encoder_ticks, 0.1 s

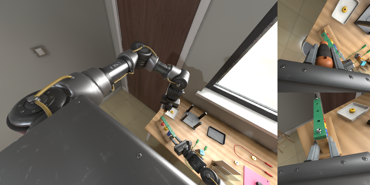R joints 14 32 -67 84 -5 3 -154, 413 -72 73, 43 77 -47, 87 -49 0, 24. L joints 86 9 -108 91 -71 -4 6, 495 73 264, -1 0 -100, 24 -97 0, 32. Torso joints 939. Base. Camera 111 44 868, 50 36 -78, 59 -81 0
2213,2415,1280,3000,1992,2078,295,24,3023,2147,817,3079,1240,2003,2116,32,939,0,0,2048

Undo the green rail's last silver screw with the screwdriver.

2214,2413,1280,2996,1991,2079,294,18,3012,2149,824,3075,1233,1988,2480,0,941,0,0,2048
